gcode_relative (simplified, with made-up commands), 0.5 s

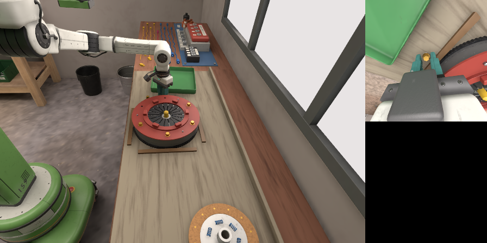R 685 321 62, 0 0 -100, 76 -65 0, 24. Base. Camera 750 -564 696, 4 73 -68, 100 0 6

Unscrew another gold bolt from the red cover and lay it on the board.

G91 G1 X1.3 Y0.1 Z45.7 A0.0 B0.0 C-23.1 S24.0
